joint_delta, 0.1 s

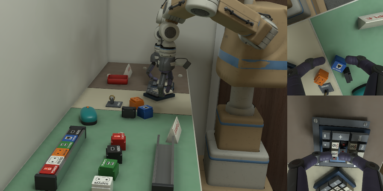R joints 108 7 -115 98 -65 13 -2, 377 -113 883, 0 0 -100, -100 -3 0, 12, tips 0 -15 129, 0 14 131. L joints 123 40 -119 123 -71 16 64, 338 278 947, 0 0 -100, 27 96 0, 39, tips 0 29 130, 0 -27 131. Torso joints 480. Base. Camera 320 1509 1355, 7 -94 -32, -100 -9 4

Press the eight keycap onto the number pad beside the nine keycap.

R503499503501498503502494t500506501i500495500 L500500500501500500501499t500500500i500500500 B500500500
